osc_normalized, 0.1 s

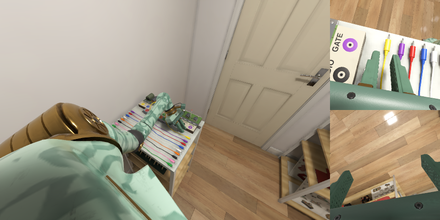R 294 -398 420, 0 0 -100, 0 100 0, 110. L 472 348 53, 17 -64 -75, -96 -27 1, 18. Base. Head 50 42. Camera 95 64 621, 48 57 -67, 77 -64 0

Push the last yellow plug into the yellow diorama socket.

[0.000, 0.000, 0.000, 0.000, 0.000, 0.000, -1.00, 0.008, -0.062, -0.065, 0.000, 0.000, 0.000, 0.66, 0.000, 0.000, 0.000, 0.000, 0.000]
